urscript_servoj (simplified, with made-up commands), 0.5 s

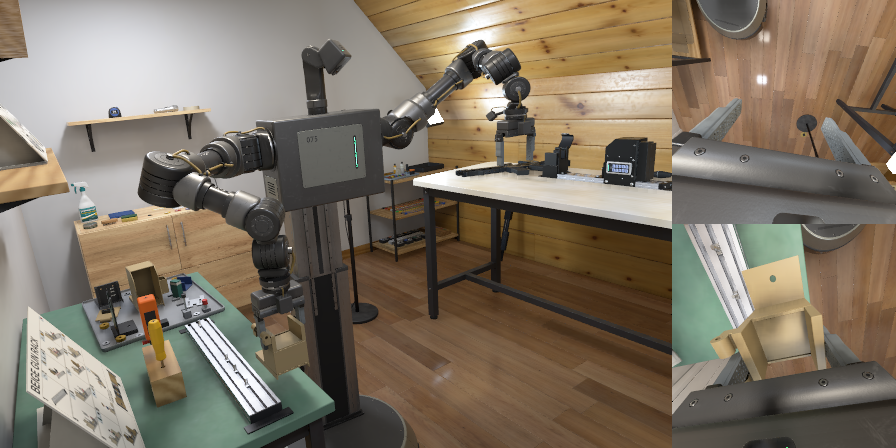R joints 93 44 -117 108 -65 -5 145, 474 -325 999, 0 0 -100, -11 99 0, 84. L joints -4 123 9 120 -75 30 128, 354 512 1282, 0 0 -100, 0 100 0, 110. Torso joints 900. Base. Camera 1423 -586 1527, -88 39 -27, 43 90 -9
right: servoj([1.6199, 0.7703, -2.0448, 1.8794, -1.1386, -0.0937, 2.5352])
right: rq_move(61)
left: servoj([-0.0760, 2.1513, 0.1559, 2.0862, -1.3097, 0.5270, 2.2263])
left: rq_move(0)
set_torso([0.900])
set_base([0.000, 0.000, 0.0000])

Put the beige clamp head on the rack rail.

right: servoj([1.6006, 0.7807, -2.0689, 1.7839, -1.0994, -0.0790, 2.4359])
right: rq_move(90)
left: servoj([-0.0750, 2.1476, 0.1529, 2.0888, -1.3096, 0.5225, 2.2266])
set_torso([0.901])
set_base([0.000, 0.000, -0.0001])
